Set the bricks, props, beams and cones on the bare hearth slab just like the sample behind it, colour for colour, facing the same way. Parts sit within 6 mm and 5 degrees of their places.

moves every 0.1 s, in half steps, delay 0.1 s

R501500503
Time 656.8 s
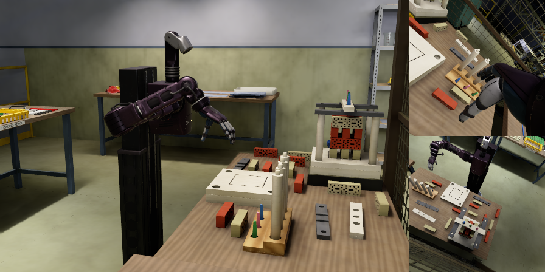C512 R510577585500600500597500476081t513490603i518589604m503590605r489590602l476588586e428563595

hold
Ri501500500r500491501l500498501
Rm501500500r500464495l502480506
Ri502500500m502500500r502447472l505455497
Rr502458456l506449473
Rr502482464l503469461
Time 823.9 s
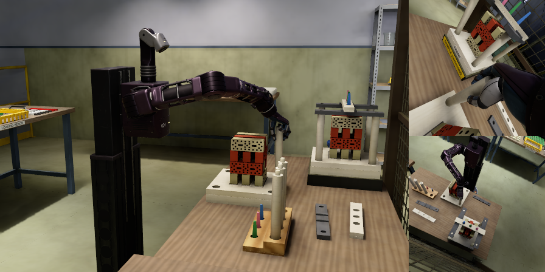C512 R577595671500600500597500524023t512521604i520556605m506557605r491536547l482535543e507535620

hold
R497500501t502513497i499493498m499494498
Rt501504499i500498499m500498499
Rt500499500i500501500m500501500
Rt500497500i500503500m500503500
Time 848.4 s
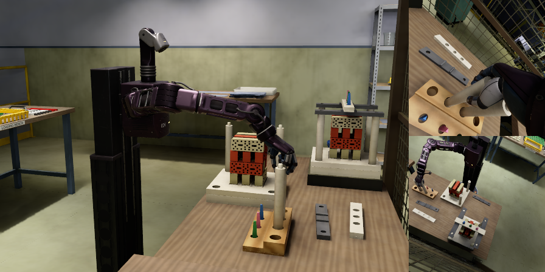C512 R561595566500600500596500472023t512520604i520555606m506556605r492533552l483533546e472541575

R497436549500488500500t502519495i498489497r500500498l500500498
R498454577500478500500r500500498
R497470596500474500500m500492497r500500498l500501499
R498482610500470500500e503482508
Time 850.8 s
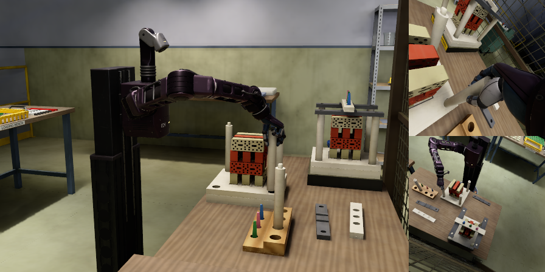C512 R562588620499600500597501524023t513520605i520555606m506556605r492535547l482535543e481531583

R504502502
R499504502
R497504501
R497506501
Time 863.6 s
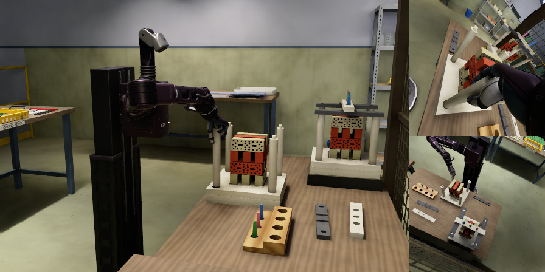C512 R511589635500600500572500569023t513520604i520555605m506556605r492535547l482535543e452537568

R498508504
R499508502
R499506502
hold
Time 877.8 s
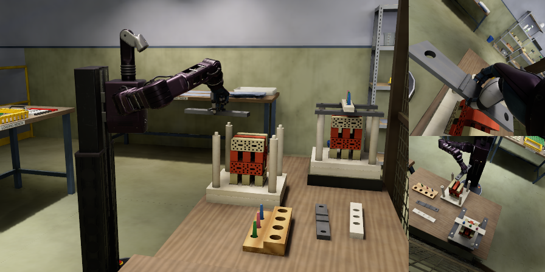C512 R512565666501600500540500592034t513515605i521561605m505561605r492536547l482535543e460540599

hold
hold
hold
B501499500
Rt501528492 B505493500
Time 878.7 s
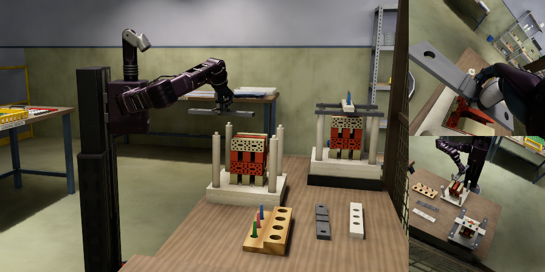C512 R518564657501600499540500592034t512515605i521561605m505562605r492536547l482535543e465540592

B533454501
B530458501
R494494508500500500500 B524467501
B515479501
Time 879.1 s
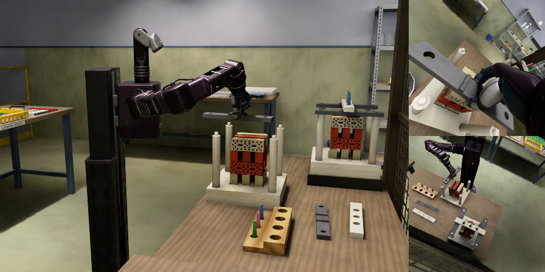C512 R532565638500600500539500592034t512515605i521561605m505562605r492536547l482535543e479540573

hold
hold
hold
hold
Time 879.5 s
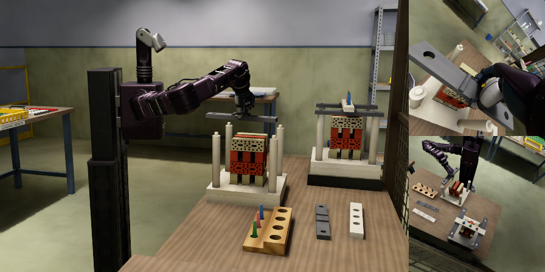C512 R534564636500600500539500592034t512515605i521561605m505562605r492536547l482535543e483540568

hold
hold
hold
R496494505t504528492i497485497
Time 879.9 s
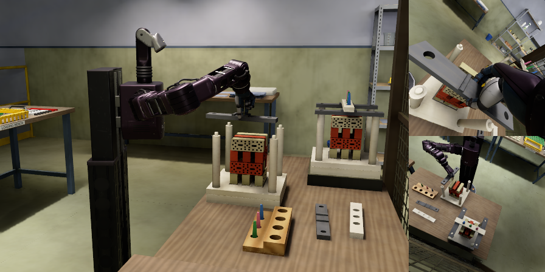C512 R534565635500600500539500592034t512515605i521561605m505562605r492536547l482535543e482540568

hold
hold
R506510496500494500500
R515524491500488500500
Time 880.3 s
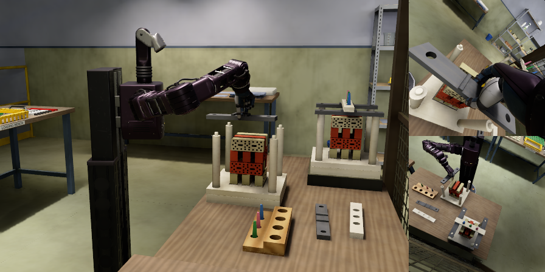C512 R534565635500600500539500592034t513515605i519562606m505561605r492536547l482535543e482540568

R517532490500486500500
R516528492500486500500t501528491i499485496
R512522492498488499500
R509516493498492499500
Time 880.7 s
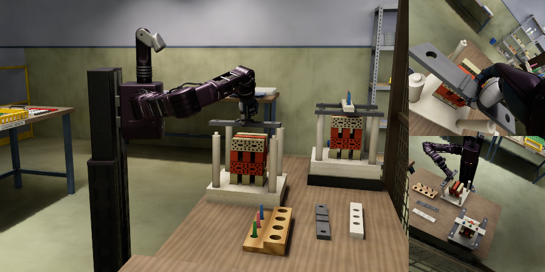C512 R538571633500600500530500595034t513515605i519562606m505561605r492536547l482535543e484543568

R503508497500496500500
R500500500500498500500
hold
hold
hold
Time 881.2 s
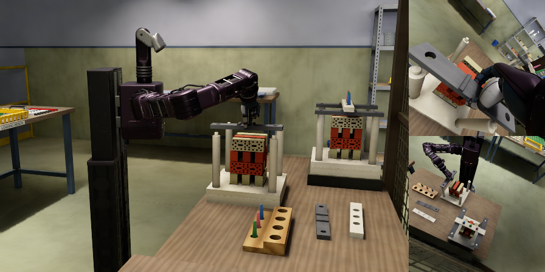C512 R539573632500600500527500596034t512515604i519561606m505561605r492536547l482535543e485544569

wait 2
R493500495
R491506485501500503500
R489508480
R491508481501500503500
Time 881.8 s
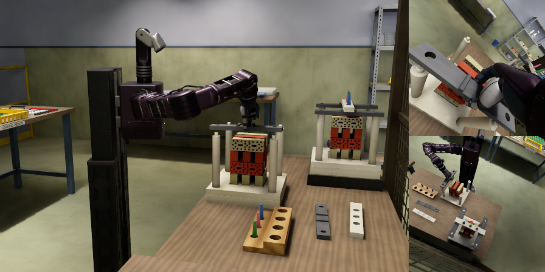C512 R538574630499600500527500596034t512515604i519561606m505561605r492536547l482535543e484545568

R493510486499498502500
R494510493
R496510498
R497510501t501528492
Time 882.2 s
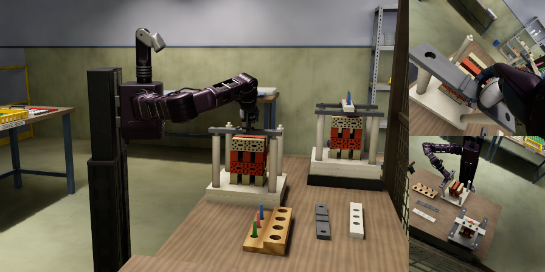C512 R537577627498600500527500596034t512515604i519561606m505561605r492536547l482535543e482547567

hold
hold
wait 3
R497502503
R497508503
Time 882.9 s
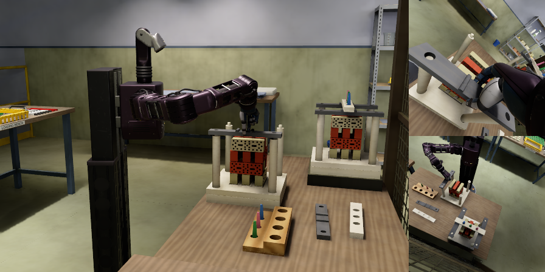C512 R537578627498600500527500596034t512515604i519561606m505561605r492536547l482535543e481547566

R498508504
R499502502
hold
hold
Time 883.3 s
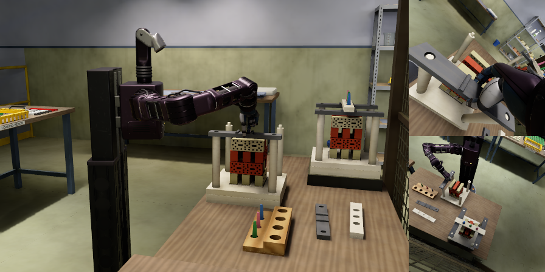C512 R537580627498600500527500596034t512515604i519561606m505561605r492536547l482535543e481548566

R497500501t501515498i500493499m500493498
Rt499500500i500499500m500499500
Rt500498500i500502500m500502500
Rt500497500i500504500m500504500
Rt501492500i500510500m500511500r500500501l500500501
Rm500510500r500497503l500499503
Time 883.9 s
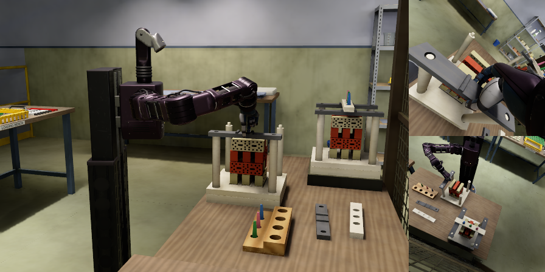C512 R537580627498600500527500596040t512512605i519564606m505564605r492536547l482535543e481548566

R498498504t501496500m500505500r500498505
Rt501500500r500499503l501498503
R498490504i500500499r500500502l501499503
R499476502t500501500r500501503l501499502
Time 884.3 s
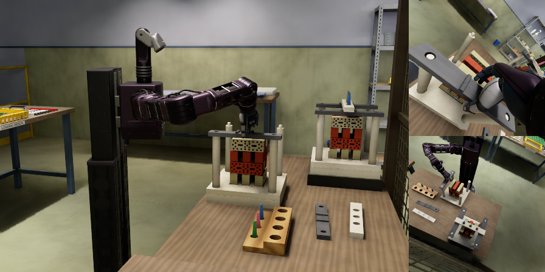C512 R537580627498600500527500596054t513505605i519572606m505572605r492534551l482533546e481548566

R500460500500504500500t500501500
R498450499500508500500r500500503l500500501
R498454495500518500500l500500501e490476498
R498466490500526500500l500500501
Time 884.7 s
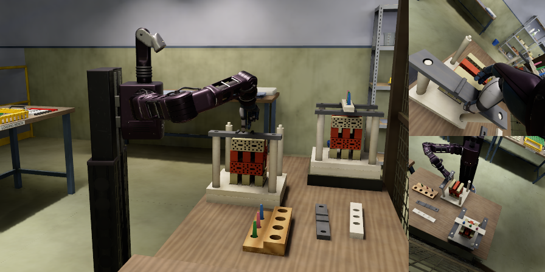C512 R537573627498600500529500596053t513506605i519572605m505572605r492534554l482532549e481546567

R495478487501534498500l500500501
R495484487501538498500
R495486485498538499500
R497488486498538499500
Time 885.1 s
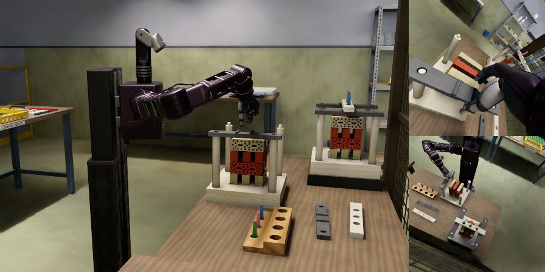C512 R536568624499600501548500588053t513507605i519572605m505572605r492534555l482532550e477543565

R497490486498538499500
R496490488501536498500
R496490488500532500500
R498492490500526500500
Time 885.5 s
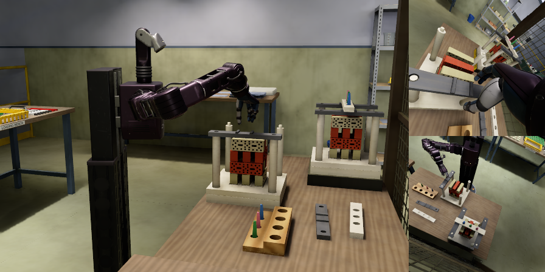C512 R536566621499600501568500573053t513507605i519572605m505572605r492534555l482532550e473543563

R498494495498518499500
hold
hold
R499500502500500500500
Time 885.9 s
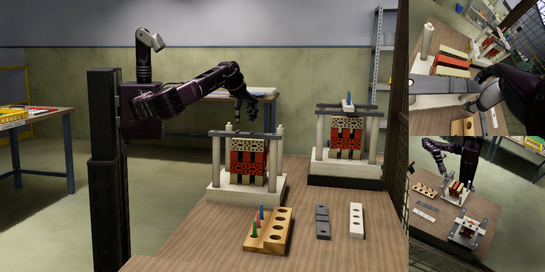C512 R536565619500600500578500563053t513507605i519572605m505572605r492534555l482532550e471543562

hold
B501499501
R498498504 B506494509
B516484525
B527473542
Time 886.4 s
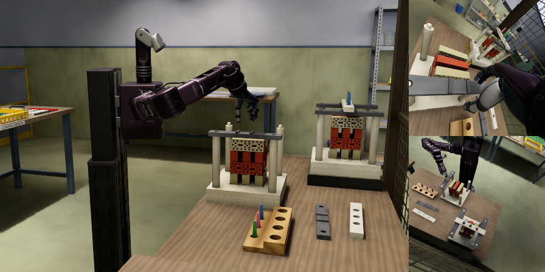C512 R537565620500600500577500564053t513507605i519572605m505572605r492534555l482532550e473543562

B536464554
R510506496 B540461559
B539462558
B533468549
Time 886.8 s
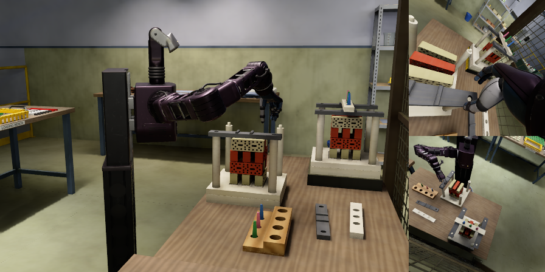C512 R560565623500600501566500576053t513507605i519572605m505572605r492534555l482532550e502543556

B523478535
B512489518
hold
hold
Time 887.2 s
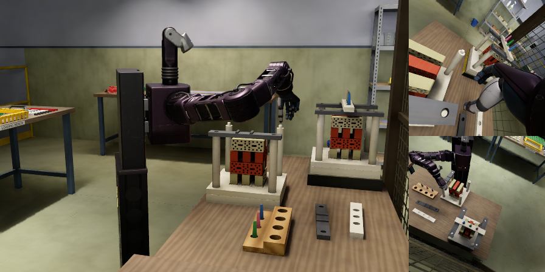C512 R573566627499600500559500581053t513507605i519572605m505572605r492534555l482532550e525543555

hold
hold
hold
hold
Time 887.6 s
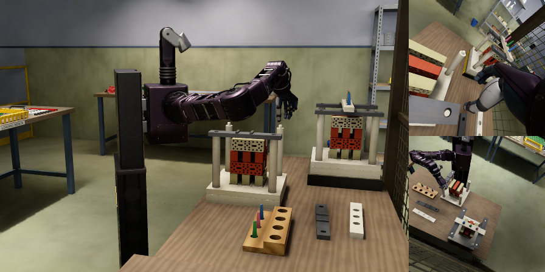C512 R572565627500600501559500581053t513507605i519572605m505572605r492534555l482532550e524543555

hold
R504504491500508500500
R514512476500516500500
R524522458500528500500
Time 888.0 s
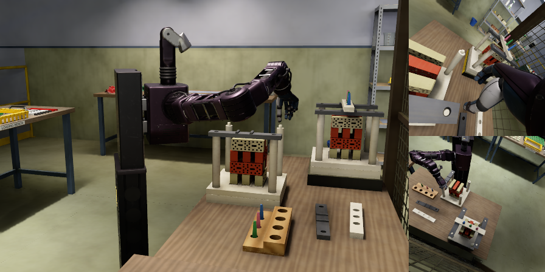C512 R573566626499600501561500579053t513507605i519572605m505572605r492534555l482532550e524543555

R529526447500534500500
R533528442498540499500
R534528440498540499500
R534530440498540499500
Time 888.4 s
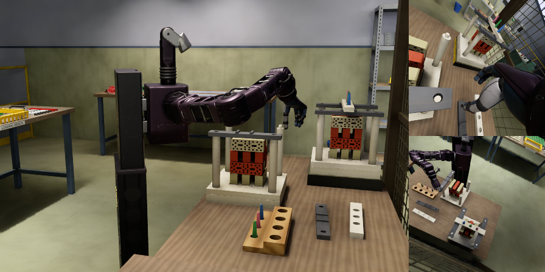C512 R579571615499600500578500563053t513507605i519572605m505572605r492534555l482532550e520546552

R534530440500540500500
R533530442500540500500
R535528443498540499500
R534528440498538499500
